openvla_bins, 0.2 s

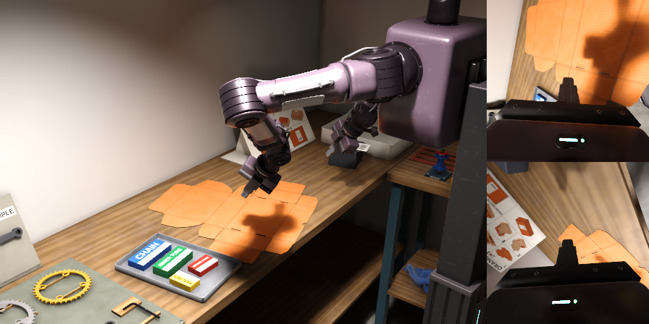R 301 -29 1956, -42 58 70, 23 81 -54, 0. L 8 92 1681, -41 58 70, 82 57 1, 0. Base. Camera 1770, 1 -91 -41

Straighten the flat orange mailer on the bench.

127 128 133 127 128 128 1 127 127 132 127 128 127 0 150 113 128
